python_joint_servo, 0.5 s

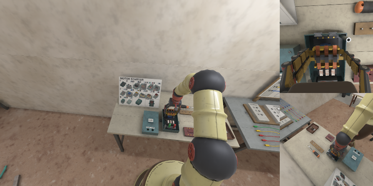R joints 14 23 37 86 0 34 -4, 584 -137 93, 0 0 -100, -18 -98 0, 97. Torso joints 262. Base. Camera 57 185 972, 66 -4 -75, -6 -100 0
arm.servo_j([0.245, 0.403, 0.649, 1.501, 0.002, 0.589, -0.070])
arm.gripper.move(0.097)
torso.move(0.262)
base.move(0.000, 0.000, 0.000)

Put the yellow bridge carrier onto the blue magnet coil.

arm.servo_j([0.244, 0.450, 0.669, 1.480, 0.001, 0.543, -0.069])
arm.gripper.move(0.086)
